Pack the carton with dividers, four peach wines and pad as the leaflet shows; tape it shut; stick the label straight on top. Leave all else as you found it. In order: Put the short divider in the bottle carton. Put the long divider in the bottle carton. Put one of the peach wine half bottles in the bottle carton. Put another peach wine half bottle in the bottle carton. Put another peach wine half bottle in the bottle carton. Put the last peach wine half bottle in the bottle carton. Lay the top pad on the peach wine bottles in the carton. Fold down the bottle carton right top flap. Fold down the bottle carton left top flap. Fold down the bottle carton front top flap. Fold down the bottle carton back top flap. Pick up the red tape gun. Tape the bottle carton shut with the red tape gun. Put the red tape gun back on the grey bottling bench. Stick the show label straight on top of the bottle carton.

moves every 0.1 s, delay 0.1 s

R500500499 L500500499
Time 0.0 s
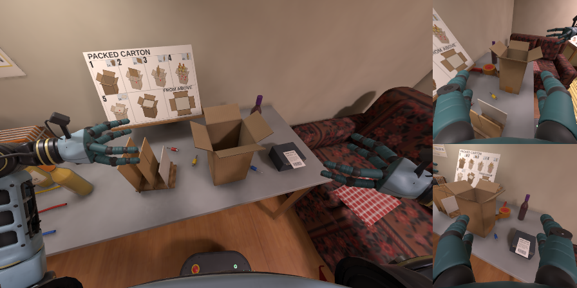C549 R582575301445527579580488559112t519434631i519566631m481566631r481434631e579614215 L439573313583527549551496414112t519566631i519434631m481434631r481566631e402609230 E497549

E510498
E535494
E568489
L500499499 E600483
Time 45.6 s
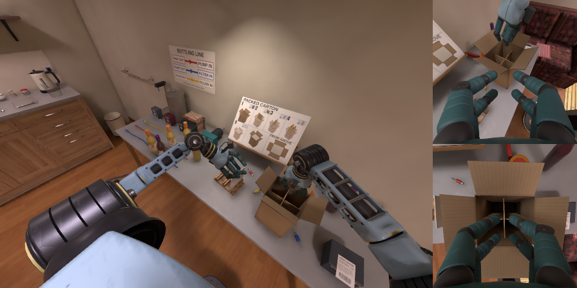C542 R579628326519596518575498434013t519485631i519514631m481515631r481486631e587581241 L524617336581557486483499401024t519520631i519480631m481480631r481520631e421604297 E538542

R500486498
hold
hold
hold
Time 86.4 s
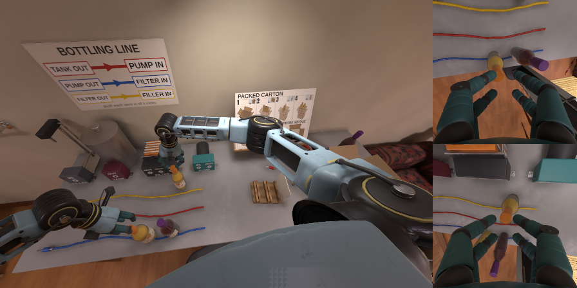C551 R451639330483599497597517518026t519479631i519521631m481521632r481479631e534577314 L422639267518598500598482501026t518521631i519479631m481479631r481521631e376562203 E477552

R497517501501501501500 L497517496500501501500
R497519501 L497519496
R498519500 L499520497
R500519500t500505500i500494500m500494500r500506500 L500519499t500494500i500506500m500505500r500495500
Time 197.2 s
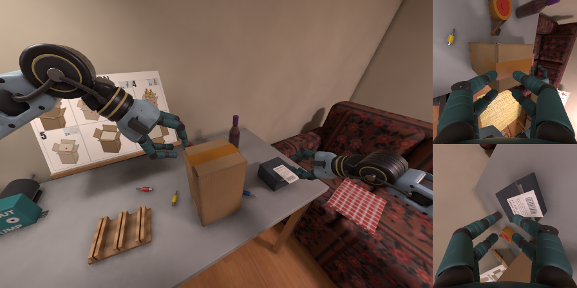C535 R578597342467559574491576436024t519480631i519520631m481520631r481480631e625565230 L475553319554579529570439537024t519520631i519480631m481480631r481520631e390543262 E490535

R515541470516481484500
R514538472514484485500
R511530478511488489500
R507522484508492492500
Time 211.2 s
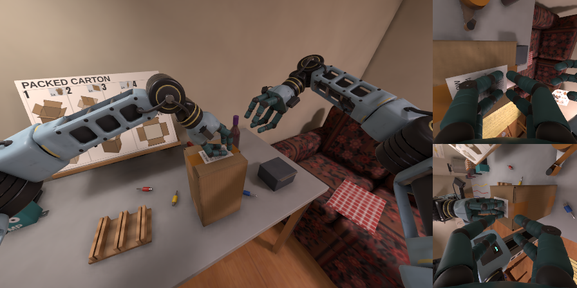C535 R530550346427558464552582525030t519477631i519523631m481523631r481477631e591539294 L506565334556579526571438534004t519510631i519490631m481490631r481509631e414544280 E490535

L510505504
hold
hold
L501506500m500491503
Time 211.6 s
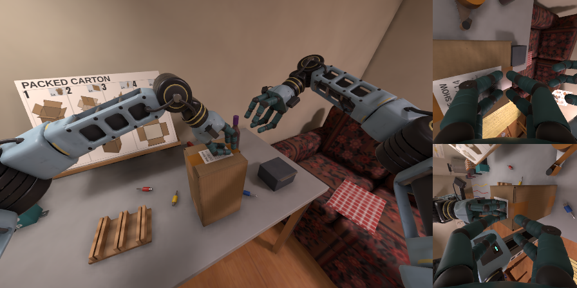C535 R530550346427558464552582525030t519477631i519523631m481523631r481477631e591539294 L508565335556579527571438534004t519510631i519489631m481489631r481509631e416544280 E490535

L496506498
L490506495
L484505492i500492503
L479504489
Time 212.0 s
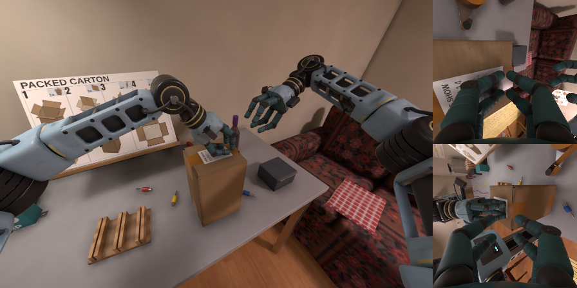C535 R530550345426558464552582525030t519477631i519523631m481523631r481477631e590539294 L506565333556578527571438534001t519510631i519492631m481492630r481509631e413544279 E490535

R497499498 L477503489i500489504m500487504
L477504489i500488504
L478504489m500486504
L478504489i500488503
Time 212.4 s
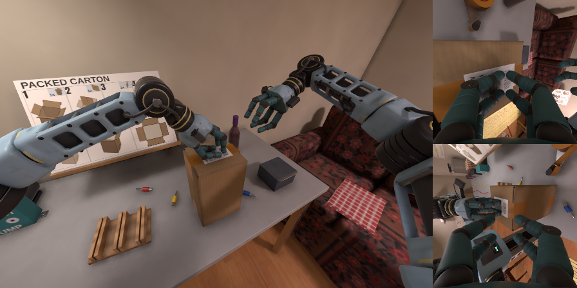C535 R530550345426558464552582525030t519477631i519523631m481523631r481477631e591539294 L499565330556578527571437533002t519510631i519492631m481492631r481509631e406545276 E490535

L480504490
L482504491i500487503m500486504
L487504494m500485504
hold
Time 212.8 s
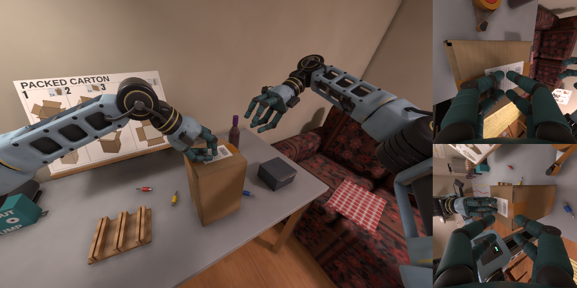C535 R530550345426558464552582525030t519477631i519523631m481523631r481477631e591539294 L493565327556578527571438533002t519510631i519492631m481492631r481509631e401546273 E490535

Li500487504m500484504
Li500486504
hold
Lm500484504
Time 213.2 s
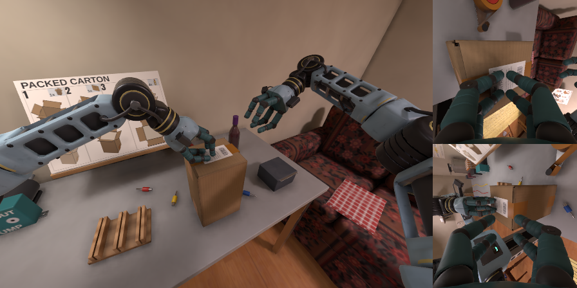C535 R530550345426558464552582525030t519477631i519523631m481523631r481477631e591539294 L493565327556578527571438534002t519510631i519491631m481491631r481509631e401546273 E490535

Li500486504m500484504
L498504499m500483504
L497497498i500486504
L496488497t500506500i500480503m500477503r500506500e500492498
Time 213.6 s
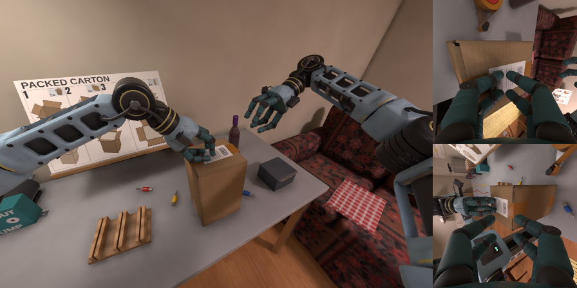C535 R530550345426558464552582525030t519477631i519523631m481523631r481477631e591539294 L493565327556578527571438534004t519510631i519490631m481490631r481509631e401546273 E490535

L491478493t500513500i500471501m500469500r500514500
L486470487t500512500i500474498m500472498
L477467476i500488498m500483498
L469468466i500506499m500507499
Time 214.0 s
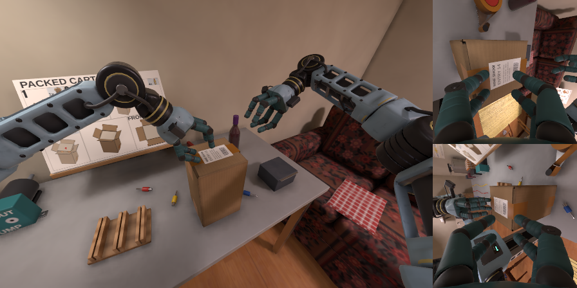C535 R530550345426558464552582525030t519477631i519523631m481523631r481477631e591539294 L489556323556579527571438534043t519522631i519463632m481460631r481522631e399542269 E490535

L462469459i500513499m500515500r500501500
L459469456i500512500m500516500
L461471458i500507499
L465475462
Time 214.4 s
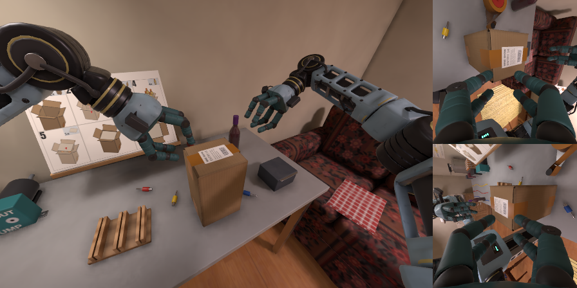C535 R530550345426558464552582525030t519477631i519523631m481523631r481477631e591539294 L476545310556578528571438534032t519523631i519475631m481475632r481523631e389540259 E490535

L473480470i500502500
L481486478i500501500
L489492487
hold
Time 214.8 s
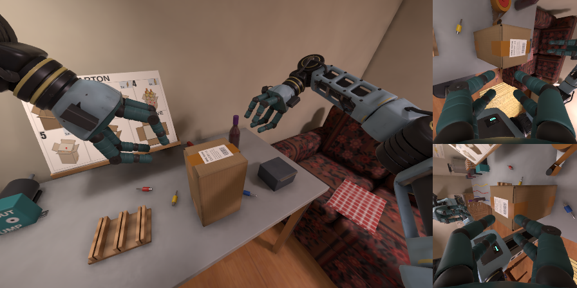C535 R530550345427558464552582525030t519477631i519523631m481523631r481477631e591539294 L468540301556578527571438534030t519523631i519477631m481477631r481523631e384540253 E490535

hold
hold
hold
hold
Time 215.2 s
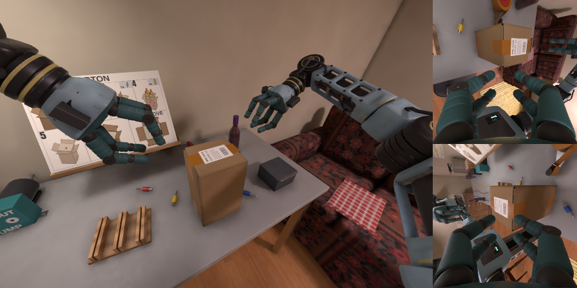C535 R530550345427558464552582525030t519477631i519523631m481523631r481477631e591539294 L468540301556579527571438534030t519523631i519477631m481477631r481523631e384540252 E490535

hold
hold
hold
hold
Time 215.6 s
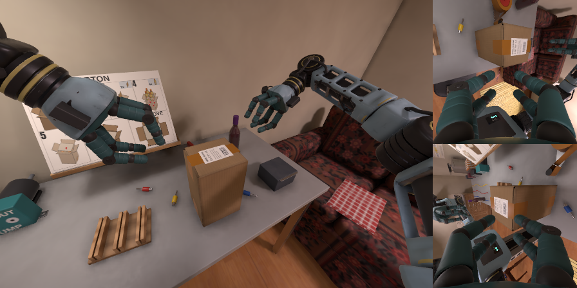C535 R530550345427558464552582525030t519477631i519523631m481523631r481477631e591539294 L468540301556579526571438534030t519523631i519477631m481477631r481523631e384540252 E490535

hold
hold
hold
hold
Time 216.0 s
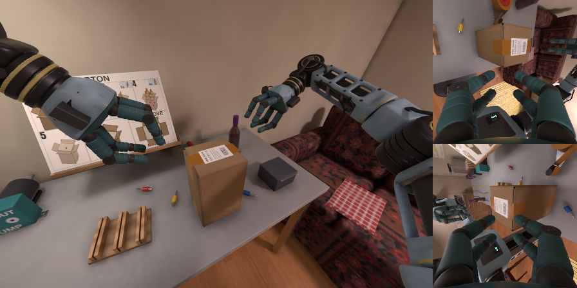C535 R530550345427558464552582525030t519477631i519523631m481523631r481477631e591539294 L468540301556579526571438534030t519523631i519477631m481477631r481523631e384540253 E490535

hold
hold
hold
hold
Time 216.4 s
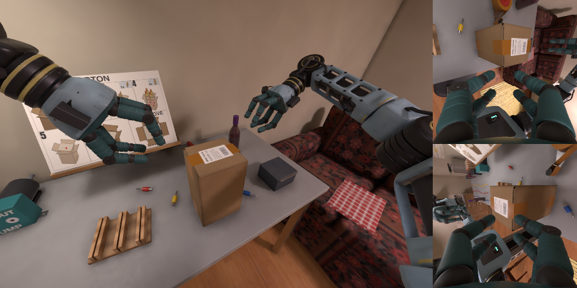C535 R530550345427558464552582525030t519477631i519523631m481523631r481477631e591539294 L468540301556579526571438534030t519523631i519477631m481477631r481523631e384540253 E490535

done
